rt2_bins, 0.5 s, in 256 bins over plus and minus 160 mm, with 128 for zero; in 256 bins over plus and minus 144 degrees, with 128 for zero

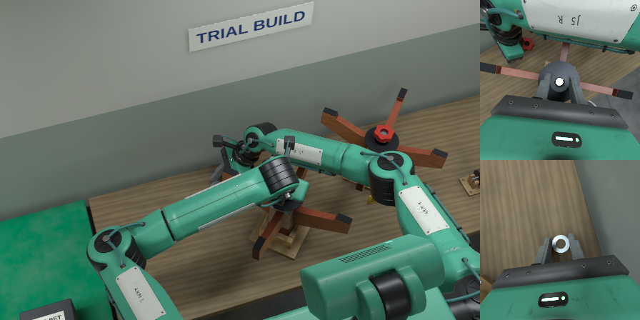R 750 30 816, 4 57 -82, 100 -9 -1, 34. L 566 -89 994, 35 -29 -89, -68 -73 -3, 37. Base. Camera -244 327 2368, 55 -20 -81, -32 -95 2

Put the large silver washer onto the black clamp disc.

0 128 128 128 128 128 128 198 127 128 108 128 128 128 191 128 128 128
